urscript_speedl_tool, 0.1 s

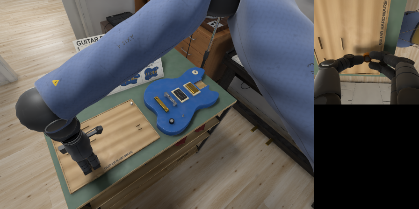R -225 624 201, -1 100 0, 55 1 -84, 12, tips 0 -18 159, 15 16 160, -15 16 160. Base. Camera 699, 4 81 59, 100 -5 0

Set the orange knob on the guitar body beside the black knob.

speedl(in_tool([0.277, 0.029, -0.038, -0.03, 0.06, -0.12]), a=5)
rq_move(255)
set_thumb([0.000, 0.000, 0.000])
set_index([0.000, 0.000, 0.000])
set_middle([0.000, 0.000, 0.000])
set_base([0.000, 0.000, 0.00])
